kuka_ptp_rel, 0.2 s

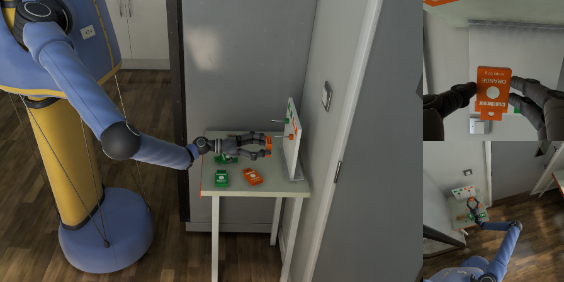R joints 65 31 -122 94 65 -39 -32, 902 -43 129, 96 29 0, -29 96 1, 49, tips 0 -37 176, 15 35 178, -15 34 178. Torso joints 810. Base. Camera 1073 -1338 1073, -24 78 -58, 95 30 0

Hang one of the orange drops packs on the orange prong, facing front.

PTP_REL {A1 0.06, A2 -0.22, A3 0.28, A4 -0.49, A5 -0.60, A6 -0.03, A7 0.49}
GRIP(34.6)
